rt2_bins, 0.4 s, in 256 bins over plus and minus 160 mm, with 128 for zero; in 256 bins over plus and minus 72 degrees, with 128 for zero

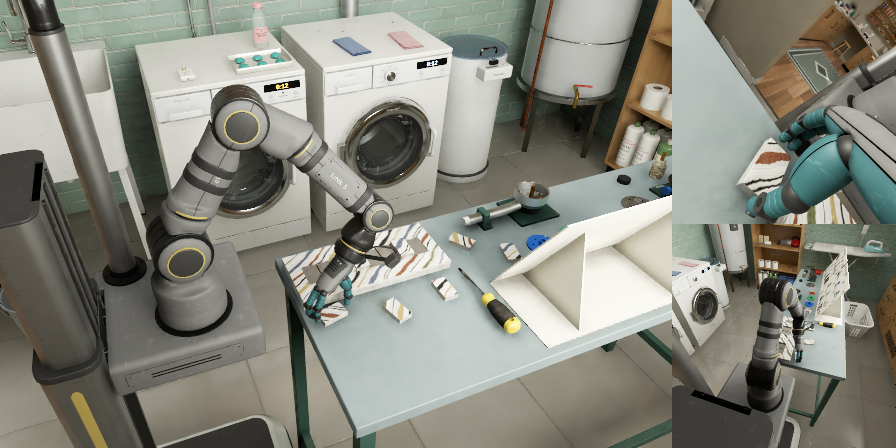R 317 -82 22, 0 0 -100, -97 -25 0, 62, tips 12 2 104, 18 76 105, 4 77 105. Base. Camera 58 -805 823, 28 74 -61, 94 -35 -1

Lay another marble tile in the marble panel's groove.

0 128 128 126 128 128 128 137 129 138 128 128 121 128 128 125 128 128 128 128
